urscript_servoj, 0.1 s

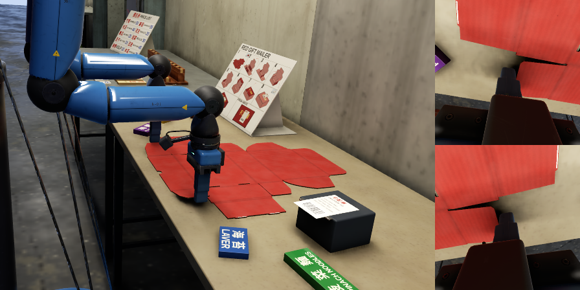R joints 4 -14 105 -2 -91 -3, 348 -239 25, 0 -3 -100, -1 -100 3, 0. L joints -8 -13 104 -2 -92 8, 349 183 26, 0 3 -100, 0 -100 -3, 0. Torso joints 777. Base. Camera -30 -1183 503, 38 87 -32, 93 -37 8
servoj([0.0651, -0.2369, 1.8268, -0.0280, -1.5913, -0.0560]) # right
rq_move(255) # right
servoj([-0.1451, -0.2281, 1.8196, -0.0310, -1.5987, 0.1424]) # left
rq_move(255) # left
set_torso([0.777])
set_base([0.000, 0.000, 0.0000])

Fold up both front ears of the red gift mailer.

servoj([0.0783, -0.2339, 1.7894, -0.0063, -1.5559, -0.0687]) # right
servoj([-0.1251, -0.2261, 1.7817, -0.0025, -1.5567, 0.1237]) # left
set_base([0.000, 0.000, 0.0001])
